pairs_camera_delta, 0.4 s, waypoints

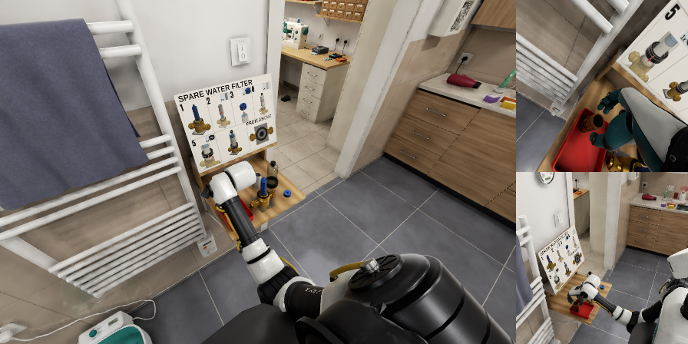R -122 99 763, -1 72 69, -57 -57 59, 46, tips 15 16 124, 24 77 126, 6 77 125, -10 41 63, -22 39 58. Base. Head -35 43. Camera 684, 1 -72 -69

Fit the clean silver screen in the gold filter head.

position x=+33 y=-51 z=+3 rotation rx=+0.4 ry=-4.9 rz=-4.6 grip=+1 thumb thumb_x=+0 thumb_y=+0 thumb_z=+0 index index_x=+0 index_y=+0 index_z=+0 middle middle_x=+1 middle_y=+1 middle_z=+0 ring ring_x=+0 ring_y=+0 ring_z=+2 little little_x=+0 little_y=+0 little_z=+0 | base forward=+0 left=+0 turn_left=+0.0 | head pan=+0.5 tilt=+0.1
